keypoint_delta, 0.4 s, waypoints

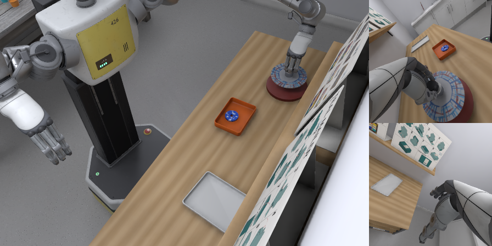R -378 690 512, 0 100 0, 73 0 -68, 104, tips 9 -10 133, 25 112 135, 7 113 135, -11 113 131. L 371 1061 1114, 0 100 -2, 52 1 86, 26, tips 15 -30 134, 25 -73 136, 6 -72 135, -11 -66 132. Base. Camera 1187, -6 78 62, 100 7 0

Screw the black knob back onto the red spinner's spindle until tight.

R499500499501501500501501500 L500499499500500482499501523t501479494i498515496m500508497r500500500 B500500501
